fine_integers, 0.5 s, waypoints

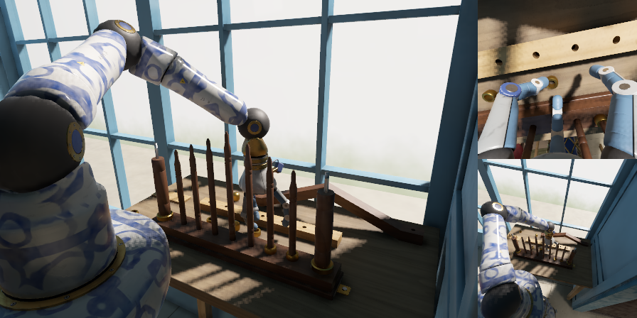R 515 -48 44, 1 -3 -100, -64 -77 2, 58, tips 0 -25 147, 55 32 147, -20 12 147. Base. Camera -115 -400 473, 79 51 -34, 53 -85 -4
51504,-4793,4394,29268,-10617,368,5798,0,-2472,14682,5496,3163,14679,-1970,1153,14663,0,0,0

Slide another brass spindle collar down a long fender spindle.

51530,-4766,1983,29273,-10610,363,5113,0,-2772,14682,3773,2151,14676,-2470,1353,14663,5,4,0
